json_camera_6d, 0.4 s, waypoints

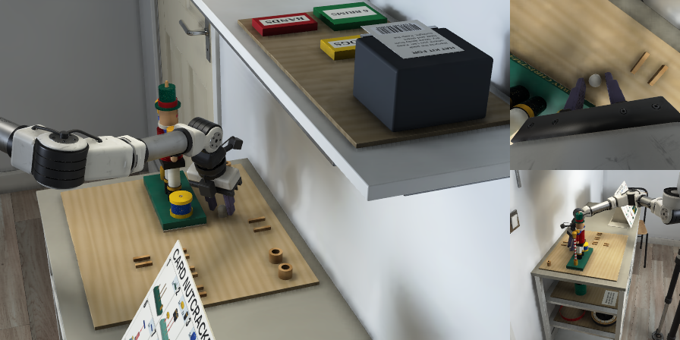R -76 84 1953, 14 70 69, 89 21 -40, 37. Base. Camera 1044, -1 -88 -48
{"arm": {"position": [-0.076, 0.084, 1.953], "rotation": [0.433, -0.676, 0.596, 0.890, 0.214, -0.403], "gripper": 0.037}, "base": [0.000, 0.000, 0.000]}

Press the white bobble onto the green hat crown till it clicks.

{"arm": {"position": [-0.077, 0.088, 1.955], "rotation": [0.433, -0.677, 0.596, 0.890, 0.214, -0.403], "gripper": 0.015}, "base": [-0.001, 0.000, 0.000]}
